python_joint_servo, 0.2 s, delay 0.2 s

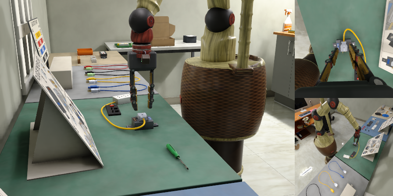R joints -50 14 38 91 1 36 128, 384 419 89, 0 1 -100, 98 19 0, 40. Torso joints 241. Base. Camera 377 1470 419, -1 -96 -29, -100 1 -1
arm.servo_j([-0.866, 0.250, 0.655, 1.587, 0.010, 0.635, 2.237])
arm.gripper.move(0.040)
torso.move(0.241)
base.move(0.000, 0.000, 0.000)

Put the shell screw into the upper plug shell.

arm.servo_j([-0.866, 0.250, 0.652, 1.585, 0.010, 0.639, 2.237])
